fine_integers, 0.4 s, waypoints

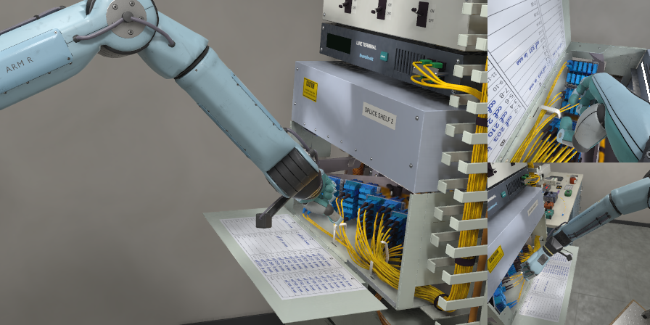R 712 599 1004, 58 51 -63, -66 75 0, 12, tips 17 28 106, 18 66 107, 6 43 74, -10 40 66, -21 39 59. Camera 999 -625 1485, -35 89 -29, 92 38 5
71243,59948,100362,-8018,21411,3781,1194,1706,2791,10617,1755,6632,10742,609,4338,7444,-968,4003,6613,-2098,3901,5943

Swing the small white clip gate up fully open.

72883,61538,97567,-7941,21244,3875,361,1706,3290,10617,1764,5890,10758,598,4343,7418,-978,4019,6617,-2132,3905,5980
